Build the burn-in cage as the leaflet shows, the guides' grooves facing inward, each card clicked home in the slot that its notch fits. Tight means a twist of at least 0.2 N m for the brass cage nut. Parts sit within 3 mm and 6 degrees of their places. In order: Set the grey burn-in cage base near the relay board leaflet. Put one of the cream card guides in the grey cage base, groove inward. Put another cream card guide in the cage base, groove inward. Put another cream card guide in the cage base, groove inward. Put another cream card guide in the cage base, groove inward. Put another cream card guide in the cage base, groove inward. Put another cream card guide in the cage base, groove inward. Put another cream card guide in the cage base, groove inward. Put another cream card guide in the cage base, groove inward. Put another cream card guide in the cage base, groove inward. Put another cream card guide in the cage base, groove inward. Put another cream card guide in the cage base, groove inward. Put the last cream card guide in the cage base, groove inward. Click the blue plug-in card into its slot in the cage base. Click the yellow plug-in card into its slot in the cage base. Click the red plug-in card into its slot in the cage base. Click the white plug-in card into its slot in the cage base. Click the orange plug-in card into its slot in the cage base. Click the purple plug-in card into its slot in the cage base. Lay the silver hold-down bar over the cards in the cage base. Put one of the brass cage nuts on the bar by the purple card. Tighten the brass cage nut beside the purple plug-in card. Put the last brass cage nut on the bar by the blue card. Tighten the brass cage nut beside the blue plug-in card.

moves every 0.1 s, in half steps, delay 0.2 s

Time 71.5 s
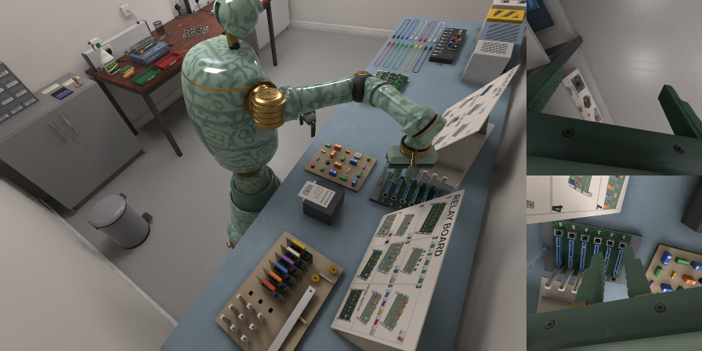C550 R570671365500600500400500507022e559628436 L522750529500600499458501591110e449699526

R407510430498478500500
R408512432498476500500
R410512431498476500500
R407510430498476500500
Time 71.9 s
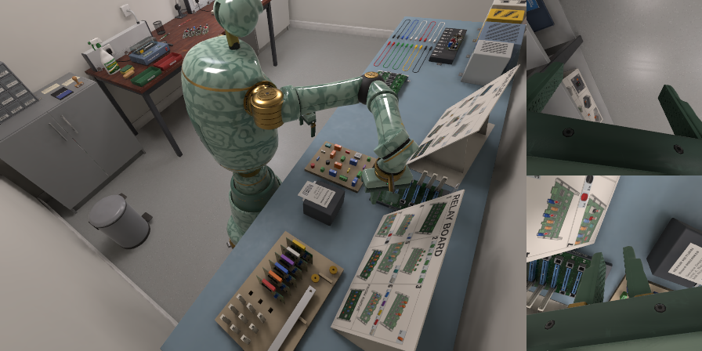C550 R550673351501600500401501490022e562622422 L522750529500600499458501591110e449699526

R407510430499476502500
R408512432499478502500
R410512431498478500500
R410512431498476500500
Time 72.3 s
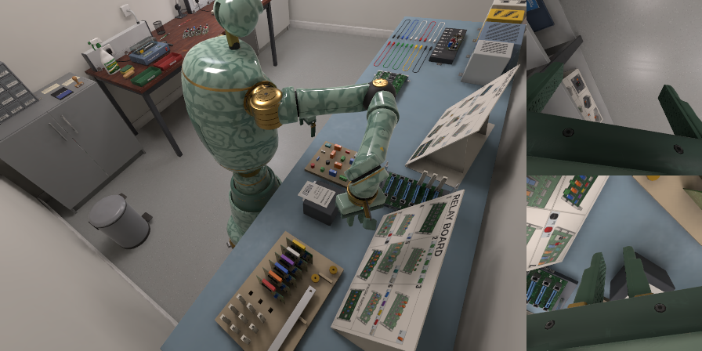C550 R531675336500600501404500472022e561618402 L522750529500600499458501591110e449698526

R410512431498476500500
R410512431498476500500
R407514430498478500500e450504403
R407514430498478500500e442512405
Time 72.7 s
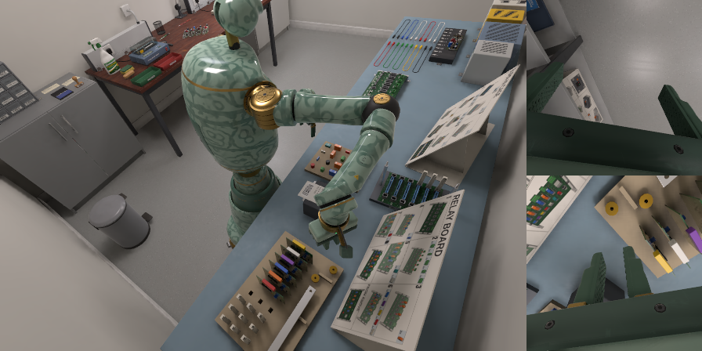C550 R514678324500600501409501458022e553615381 L522750529500600499458501591110e449699526

R407514430498476500500
R410516431498476500500
R410518431498478500500
R410520431498478500500
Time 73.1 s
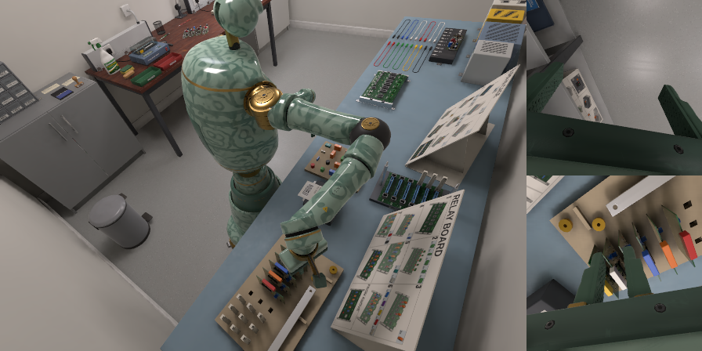C550 R494681310500600501418501442022e540617361 L522750529500600500458501591110e449699526

R410522431498476500500
R417524436496478501500
R427526443496480501500
R447526457498486500500
